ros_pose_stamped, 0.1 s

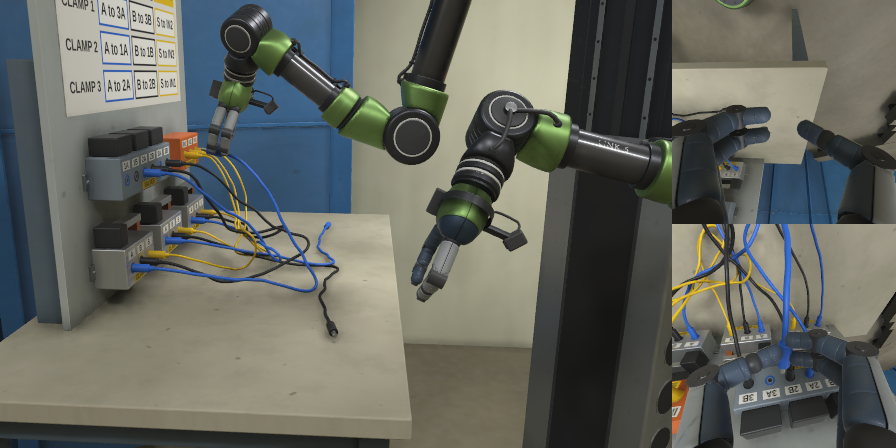R 447 -481 252, 32 0 -95, 49 86 16, 3, tips 0 -10 127, 12 9 130, -12 12 132. L 390 47 132, 28 -27 -92, 68 73 0, 26, tips 0 22 130, 12 -21 130, -12 -21 130. Base. Camera 871 589 405, -53 -81 -25, -84 54 1
right_pose: {position: {x: 0.4468, y: -0.4813, z: 0.2523}, orientation: {x: 0.265, y: 0.951, z: 0.042, w: 0.156}}
right_gripper: {position: 0.0033}
right_thumb: {thumb_x: 0.0000, thumb_y: -0.0097, thumb_z: 0.1272}
right_index: {index_x: 0.0115, index_y: 0.0094, index_z: 0.1303}
right_middle: {middle_x: -0.0115, middle_y: 0.0120, middle_z: 0.1320}
left_pose: {position: {x: 0.3897, y: 0.0470, z: 0.1325}, orientation: {x: 0.360, y: 0.912, z: -0.075, w: 0.184}}
left_gripper: {position: 0.0258}
left_thumb: {thumb_x: 0.0000, thumb_y: 0.0218, thumb_z: 0.1296}
left_index: {index_x: 0.0115, index_y: -0.0212, index_z: 0.1304}
left_middle: {middle_x: -0.0115, middle_y: -0.0211, middle_z: 0.1303}
base: {forward: 0.0000, left: 0.0000, turn_left: 0.000}

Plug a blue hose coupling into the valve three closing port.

right_pose: {position: {x: 0.4787, y: -0.5273, z: 0.2289}, orientation: {x: 0.232, y: 0.966, z: 0.026, w: 0.111}}
right_gripper: {position: 0.0000}
right_thumb: {thumb_x: 0.0000, thumb_y: -0.0009, thumb_z: 0.1223}
right_index: {index_x: 0.0115, index_y: 0.0030, index_z: 0.1261}
right_middle: {middle_x: -0.0115, middle_y: -0.0001, middle_z: 0.1250}
left_pose: {position: {x: 0.3897, y: 0.0468, z: 0.1324}, orientation: {x: 0.360, y: 0.912, z: -0.075, w: 0.184}}
left_thumb: {thumb_x: 0.0000, thumb_y: 0.0219, thumb_z: 0.1295}
left_index: {index_x: 0.0115, index_y: -0.0213, index_z: 0.1303}
left_middle: {middle_x: -0.0115, middle_y: -0.0212, middle_z: 0.1302}
base: {forward: -0.0001, left: 0.0001, turn_left: 0.000}
